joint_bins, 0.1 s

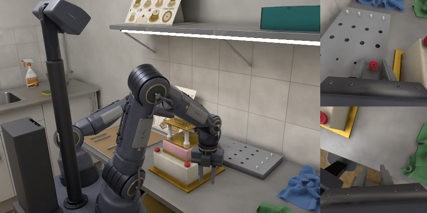R joints -5 5 -19 119 -22 54 -30, 343 -321 141, 0 0 -100, 48 -88 0, 33. L joints -11 79 5 39 24 50 -82, 689 -112 53, 15 -71 -68, -98 -20 -1, 42. Torso joints 531. Base. Camera -382 -894 749, 63 71 -33, 74 -67 -3

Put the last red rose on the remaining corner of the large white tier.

128 128 128 128 128 128 128 75 128 129 128 128 128 128 128 97 128 128 128 128
